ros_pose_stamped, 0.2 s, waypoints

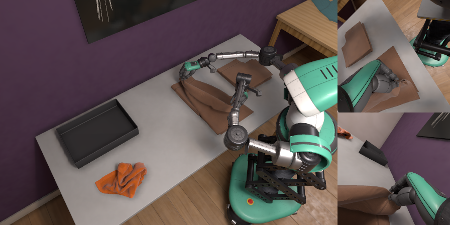R 702 -307 100, 40 23 -89, 79 41 46, 1, tips 15 37 126, 22 53 126, 3 52 127, -13 49 123, -28 49 109. L 351 -110 149, 26 42 -87, 46 73 50, 0, tips 16 -38 125, 21 -52 126, 3 -48 125, -12 -48 122, -28 -49 110. Base. Camera 483 834 1279, 16 -58 -80, -96 -26 0
right_pose: {position: {x: 0.7016, y: -0.3067, z: 0.1002}, orientation: {x: 0.503, y: 0.831, z: 0.208, w: 0.118}}
right_gripper: {position: 0.0008}
right_thumb: {thumb_x: 0.0155, thumb_y: 0.0368, thumb_z: 0.1255}
right_index: {index_x: 0.0217, index_y: 0.0531, index_z: 0.1265}
right_middle: {middle_x: 0.0030, middle_y: 0.0521, middle_z: 0.1267}
right_ring: {ring_x: -0.0132, ring_y: 0.0491, ring_z: 0.1227}
right_little: {little_x: -0.0278, little_y: 0.0490, little_z: 0.1090}
left_pose: {position: {x: 0.3510, y: -0.1096, z: 0.1487}, orientation: {x: 0.268, y: 0.928, z: 0.247, w: 0.071}}
left_gripper: {position: 0.0000}
left_thumb: {thumb_x: 0.0158, thumb_y: -0.0384, thumb_z: 0.1254}
left_index: {index_x: 0.0214, index_y: -0.0517, index_z: 0.1261}
left_middle: {middle_x: 0.0027, middle_y: -0.0483, middle_z: 0.1247}
left_ring: {ring_x: -0.0125, ring_y: -0.0475, ring_z: 0.1220}
left_little: {little_x: -0.0279, little_y: -0.0492, little_z: 0.1095}
base: {forward: 0.0000, left: 0.0000, turn_left: 0.000}

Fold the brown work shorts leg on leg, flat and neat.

right_pose: {position: {x: 0.6972, y: -0.3113, z: 0.0939}, orientation: {x: 0.501, y: 0.828, z: 0.217, w: 0.126}}
right_gripper: {position: 0.0000}
right_thumb: {thumb_x: 0.0221, thumb_y: 0.0844, thumb_z: 0.0974}
right_index: {index_x: 0.0179, index_y: 0.0238, index_z: 0.1114}
right_middle: {middle_x: 0.0053, middle_y: 0.0363, middle_z: 0.1180}
right_ring: {ring_x: -0.0124, ring_y: 0.0473, ring_z: 0.1211}
right_little: {little_x: -0.0277, little_y: 0.0489, little_z: 0.1090}
left_pose: {position: {x: 0.3434, y: -0.1180, z: 0.1374}, orientation: {x: 0.271, y: 0.925, z: 0.255, w: 0.077}}
left_thumb: {thumb_x: 0.0216, thumb_y: -0.0850, thumb_z: 0.0975}
left_index: {index_x: 0.0175, index_y: -0.0242, index_z: 0.1116}
left_middle: {middle_x: 0.0047, middle_y: -0.0375, middle_z: 0.1189}
left_ring: {ring_x: -0.0124, ring_y: -0.0479, ring_z: 0.1219}
left_little: {little_x: -0.0279, little_y: -0.0491, little_z: 0.1095}
base: {forward: 0.0001, left: 0.0001, turn_left: 0.000}
